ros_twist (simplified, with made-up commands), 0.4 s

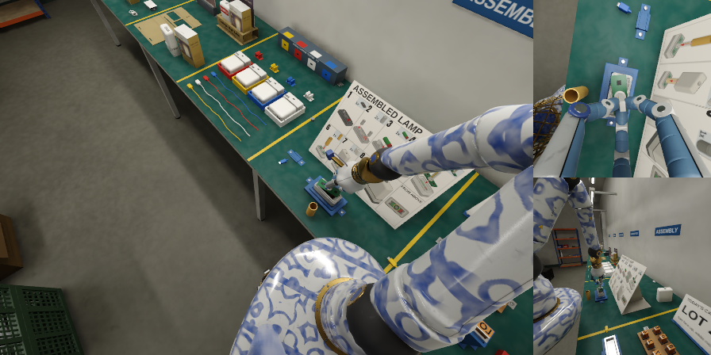R 402 135 113, 18 29 -94, 74 -67 -6, 5, tips 0 -11 145, 10 5 145, -8 4 145. Base. Camera -2 180 788, 42 21 -88, 44 -90 0

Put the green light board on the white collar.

twist: {linear: {x: -0.008, y: -0.002, z: -0.002}, angular: {x: -0.05, y: 0.03, z: -0.50}}
gripper: {position: 0.000}
thumb: {thumb_x: 0.000, thumb_y: 0.000, thumb_z: 0.000}
index: {index_x: 0.000, index_y: 0.000, index_z: 0.000}
middle: {middle_x: 0.000, middle_y: 0.000, middle_z: 0.000}
cmd_vel: {linear: {x: 0.000, y: 0.000}, angular: {z: 0.000}}
